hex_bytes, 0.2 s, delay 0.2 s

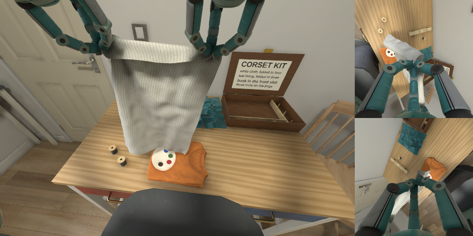R 60 64 260, 6 85 53, -9 53 -84, 0, tips 0 -4 147, 10 7 147, -6 4 147. L -153 65 284, 6 85 53, -25 -50 83, 2, tips 0 7 147, 8 -7 146, -9 -5 147. Base. Camera 553, 0 68 73, 100 0 0

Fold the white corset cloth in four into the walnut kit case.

80A7FB807800800800E768008008008008008008008008007F5803805800800800EEC8008008008008008008008008007C94D5800
